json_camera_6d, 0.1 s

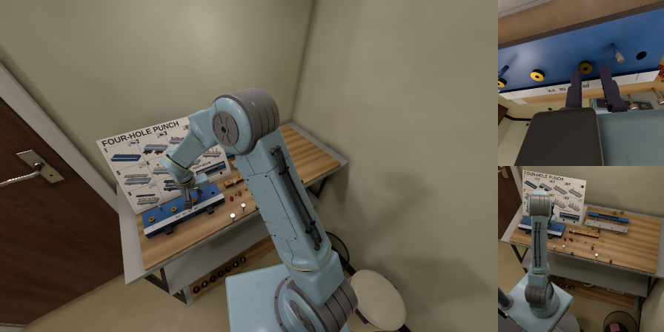R -223 123 685, -1 71 70, 86 -36 37, 26. Head -12 45. Camera 641, 0 -71 -71
{"arm": {"position": [-0.223, 0.123, 0.685], "rotation": [-0.517, -0.606, 0.605, 0.856, -0.360, 0.371], "gripper": 0.026}, "head": [-0.204, 0.785]}

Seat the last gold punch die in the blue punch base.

{"arm": {"position": [-0.189, 0.100, 0.690], "rotation": [-0.529, -0.601, 0.600, 0.849, -0.369, 0.379], "gripper": 0.029}, "head": [-0.202, 0.786]}
